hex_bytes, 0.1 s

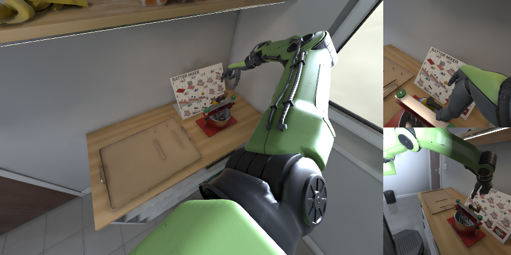R 207 428 643, -22 96 -16, -64 -2 77, 47, tips 15 4 125, 15 89 125, 6 43 74, -10 40 66. Base. Head -41 53. Camera 725, 0 80 61, 100 0 0

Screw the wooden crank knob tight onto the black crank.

89F7B37BA83F89375E829800800800800800800800800800800800800800800800800800
